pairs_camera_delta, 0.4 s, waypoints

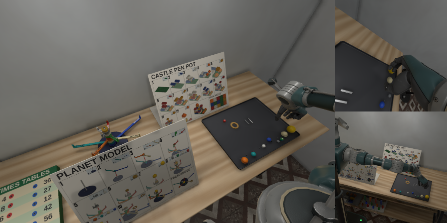R 542 26 760, 0 65 76, 95 -24 21, 42, tips 15 19 124, 24 75 125, 6 76 125, -10 40 66, -22 39 59. Base. Head -24 50. Camera 705, 0 -64 -77

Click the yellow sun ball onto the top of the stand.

position x=+81 y=+29 z=+13 rotation rx=+0.3 ry=+6.3 rz=+6.6 grip=+1 thumb thumb_x=+0 thumb_y=+0 thumb_z=+0 index index_x=+0 index_y=+0 index_z=-1 middle middle_x=+0 middle_y=+0 middle_z=+0 ring ring_x=+0 ring_y=+0 ring_z=+0 little little_x=+0 little_y=+0 little_z=+0 | base forward=+0 left=+0 turn_left=+0.0
